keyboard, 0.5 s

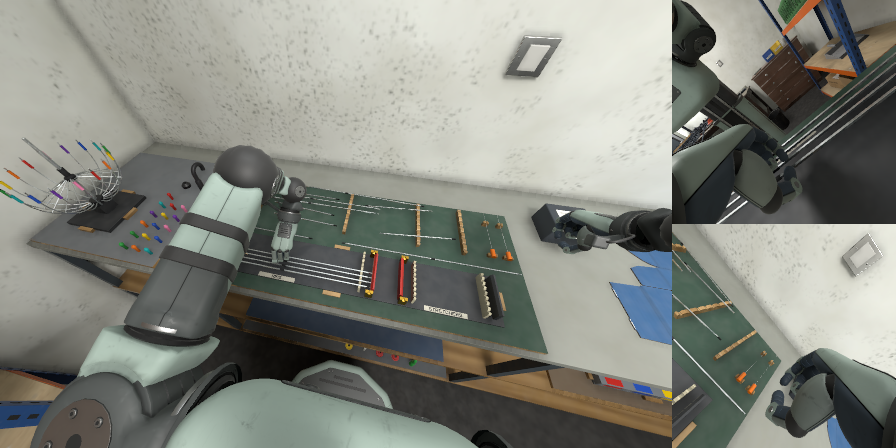R 480 408 267, -1 100 1, 21 -1 98, 3, tips 15 28 90, 15 51 92, 5 37 62, -9 34 56. L -167 582 333, -17 98 -12, 9 14 99, 3, tips 15 -28 90, 15 -50 92, 5 -37 62, -8 -34 55. Base. Head 12 52. Camera 626, 0 79 62, 100 0 0

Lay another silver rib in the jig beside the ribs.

R> x1 L> d4 r39 w17 i1 q12
